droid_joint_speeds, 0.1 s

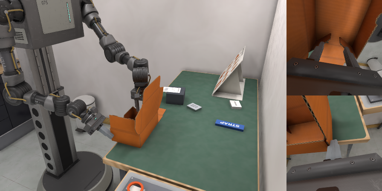R joints -5 3 -17 90 7 -31 3, 522 -164 858, 80 13 -59, 16 -99 0, 0. L joints 41 -9 -20 46 -45 -87 -23, 581 59 899, 1 8 -100, -100 -1 -1, 58. Torso joints 935. Base. Camera 1075 -835 1476, -44 79 -43, 88 47 -3

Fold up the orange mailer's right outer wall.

[-0.01, -0.10, 0.12, 0.61, 0.23, -0.79, 0.00, 0.86, 0.01, -0.01, -0.01, -0.01, 0.01, 0.00, 0.00, 0.47, -0.001, 0.000, 0.000, 0.00]
